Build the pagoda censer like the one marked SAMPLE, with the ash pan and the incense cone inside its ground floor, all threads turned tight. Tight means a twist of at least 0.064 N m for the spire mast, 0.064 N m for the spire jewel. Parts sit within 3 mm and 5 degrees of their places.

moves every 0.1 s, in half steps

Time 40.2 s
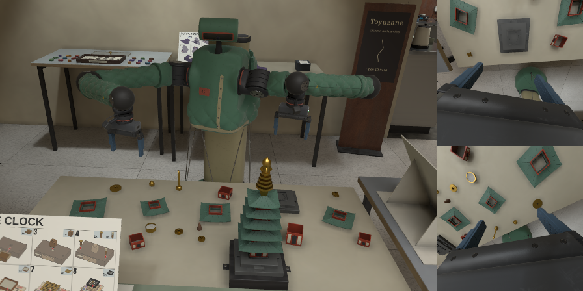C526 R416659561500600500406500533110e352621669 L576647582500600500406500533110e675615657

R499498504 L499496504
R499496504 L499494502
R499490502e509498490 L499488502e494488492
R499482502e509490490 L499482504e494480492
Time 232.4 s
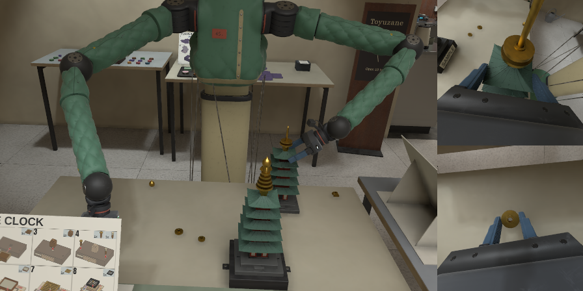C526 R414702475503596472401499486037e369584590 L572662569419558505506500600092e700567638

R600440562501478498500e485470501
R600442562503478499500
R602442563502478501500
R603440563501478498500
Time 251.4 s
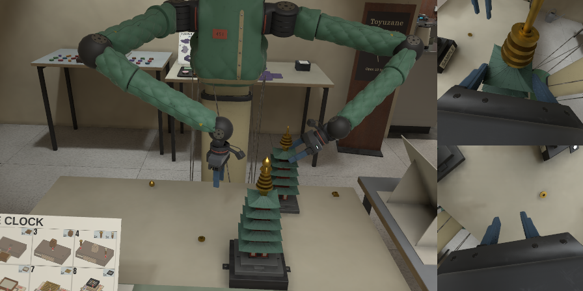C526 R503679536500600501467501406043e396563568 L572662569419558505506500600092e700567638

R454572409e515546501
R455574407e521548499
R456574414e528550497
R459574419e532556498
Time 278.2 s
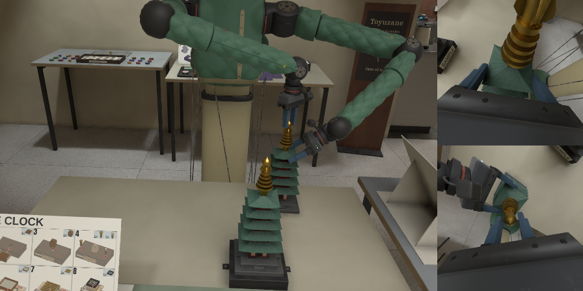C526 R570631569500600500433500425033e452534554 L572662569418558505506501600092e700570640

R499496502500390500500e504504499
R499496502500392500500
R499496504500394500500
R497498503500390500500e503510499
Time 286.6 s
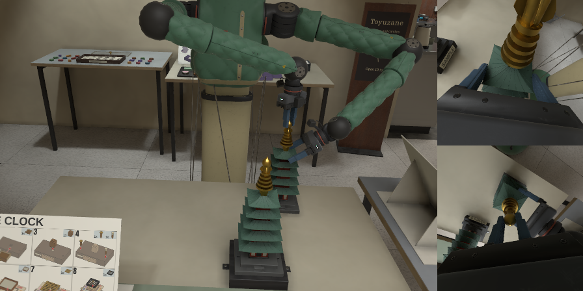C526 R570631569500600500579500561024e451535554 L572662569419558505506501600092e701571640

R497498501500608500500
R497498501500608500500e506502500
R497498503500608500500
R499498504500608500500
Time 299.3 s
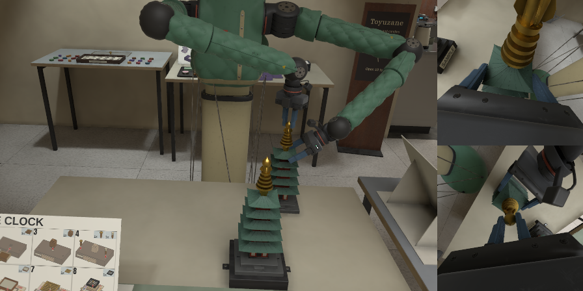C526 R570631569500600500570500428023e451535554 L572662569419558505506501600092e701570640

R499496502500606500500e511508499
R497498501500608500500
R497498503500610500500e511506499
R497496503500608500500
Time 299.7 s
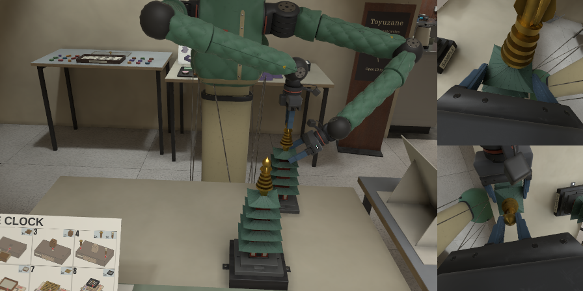C526 R570631569500600500493500400023e451534554 L572662569419558505506501600092e700570640

R497498503500606500500e511508499
R497498501500608500500
R497496501500610500500e506504500
R497496503500610500500
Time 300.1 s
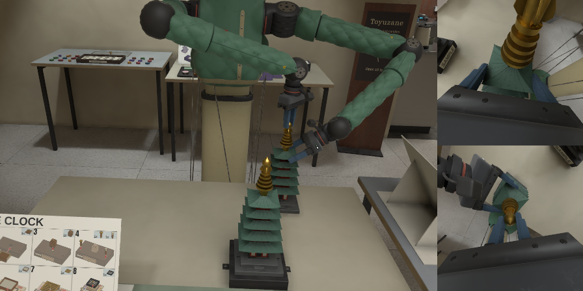C526 R570631569500600500422500437023e452534554 L572662569419558505506500600092e700570640

R499496504500610500500e511506499
R497498503500608500500
R497498503500608500500e511508499
R497496503500610500500
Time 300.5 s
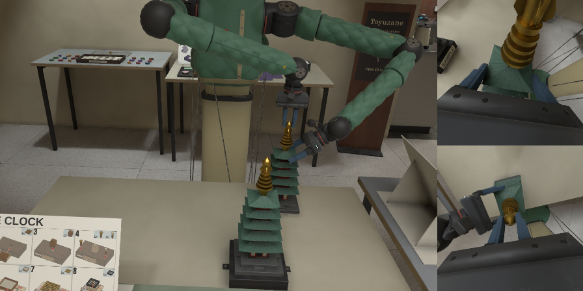C526 R570632569500600500401500515023e452534554 L572662569419558505506501600092e700570640

R497496501500600500510e506504500
R497496501500564500509
hold
hold
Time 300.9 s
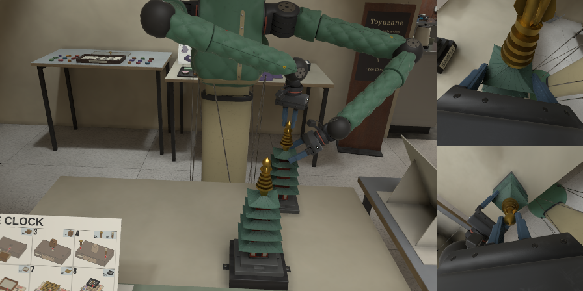C526 R570632569500600501414500551023e452533554 L572662569419558505506500600092e701570640

R497496503500500500500
hold
hold
hold
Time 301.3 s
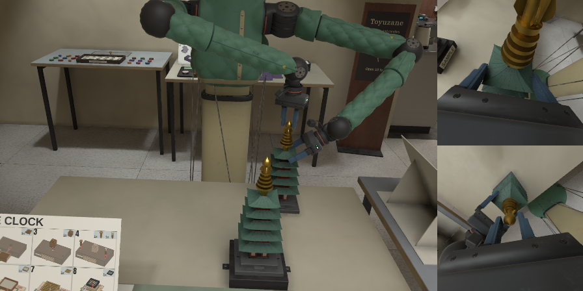C526 R570631569500600501414500551032e452533554 L572662569419558505506501600092e701570640

R499498502500492500500
R499498502500456500500
R499498504500420500500e511508499
R497498503500404500500
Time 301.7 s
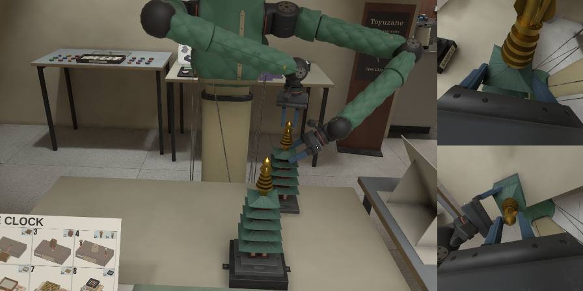C526 R570631569499600501401499512032e452533554 L572662569419558505506500600092e701570640

R497496501498400499500
R497498501500400500500e509510499
R497498503500398500500
R499496504500398500500e504506499
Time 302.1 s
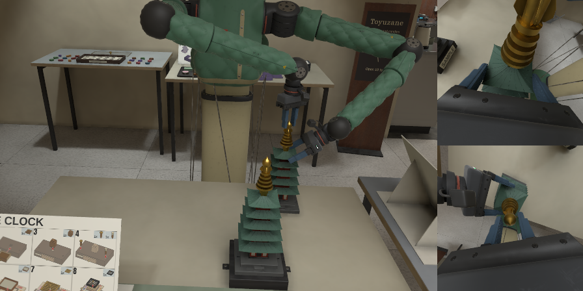C526 R570632569500600500421500439032e452534554 L572662569419558505506501600092e700570640

R497498503500400500500
R497496501500400500500e504508499
R497496501500398500500
R499498502500398500500e509510499
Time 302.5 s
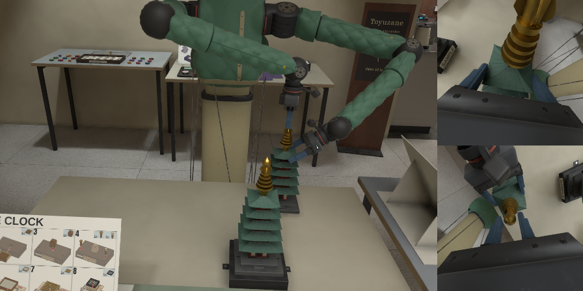C526 R570631569500600500486500401032e451534554 L572662569419558505506501600092e701570640

R499498502500398500500
R499496502498398499500e503506499
R497498503500398500500
R497496503500398500500e503510499
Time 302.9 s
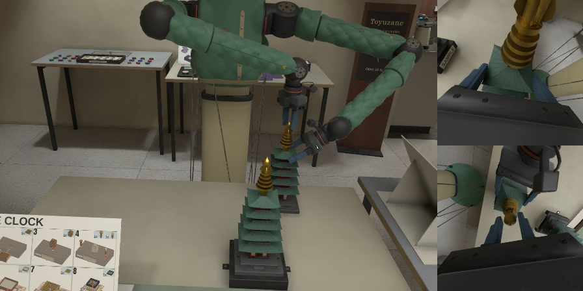C526 R570632569500600500560500420032e451535554 L572662569419558505506501600092e701570640

R497498501500398500500
R497498501500400500500e504506499
R499498504500400500500
R499496504500400500500e509508499
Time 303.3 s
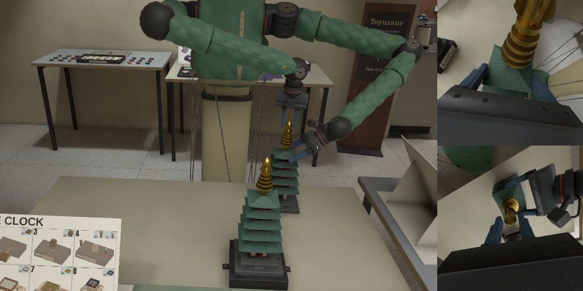C526 R570632569500600500599500484032e451535554 L572662569419558505506501600092e701570640

R499496504500408500500
R497496501501442498500
R497498503501480498500
hold
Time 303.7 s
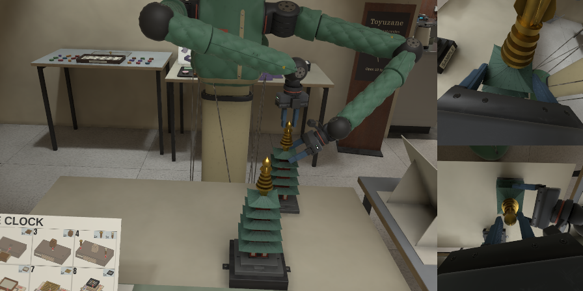C526 R570631569500600501598499521032e451536554 L572662569419558505506501600092e700570640

R499498502498500499487
R499498502
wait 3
R497498503500500500494
hold
hold
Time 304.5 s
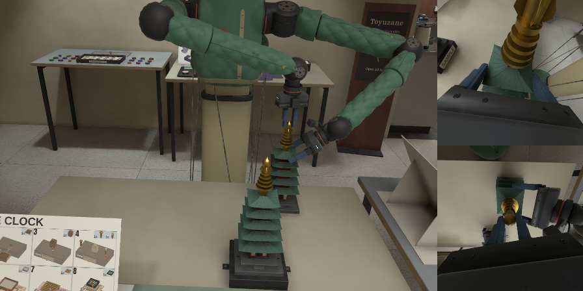C526 R570631569501600500598499520024e451535554 L572662569419558505506501600092e700570640

R497498501500546500500e506502500
R497498501500592500500
R499498504500606500500
R497498503500608500500e511508499
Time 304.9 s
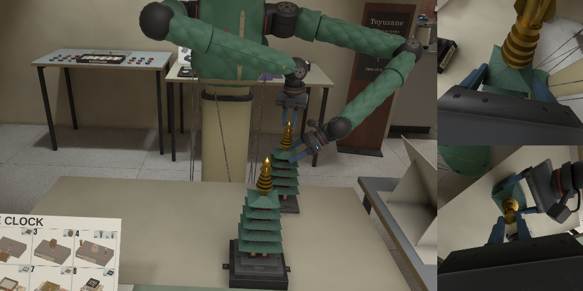C526 R570632569500600499590499457024e451535554 L572662569419558505506501600092e701570640

R497498501500606500500
R497498501500606500500e511508499
R497498503500606500500e511506499
R497498503500608500500
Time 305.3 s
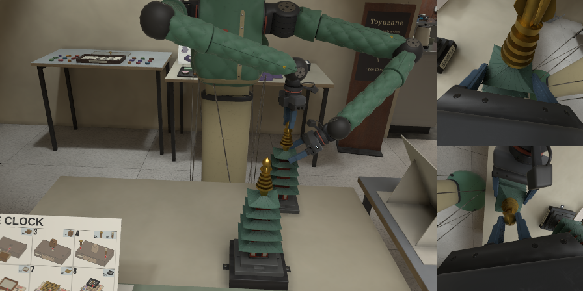C526 R570632569500600499530500405024e451535554 L572662569419558505506501600092e700570640

R497498503500608500500e506504500
R497498501500606500500
R499498502500608500500e511506499
R497498501500608500500
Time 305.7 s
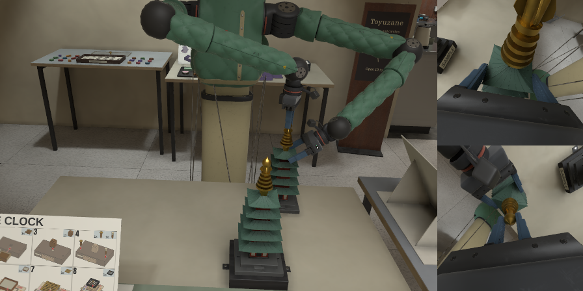C526 R570632569499600500451500413024e452534554 L572662569419558505506500600092e701570640

R497498503500606500500e509508499
R497498503500608500500
R497498503498610499500e504506499
R497498503498606499500
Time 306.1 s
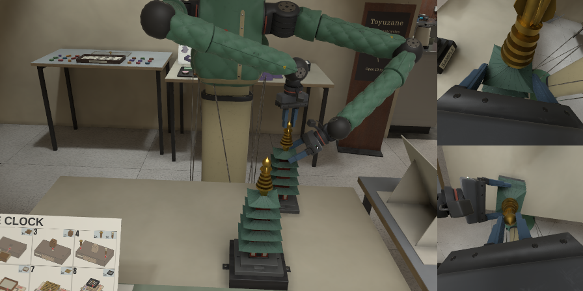C526 R570632569500600500403499476025e452534554 L572662569419558505507501600092e700570640

R499496502500608500500e504504499
R497496501500602500500
R497496501500566500500
R497496501500532500500
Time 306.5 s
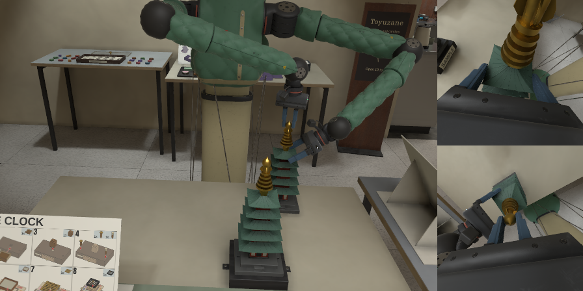C526 R570632569500600501407499536025e452534554 L572662569419558505507501600092e700570640

R497498503500514500504
R499498504500508500500
hold
hold
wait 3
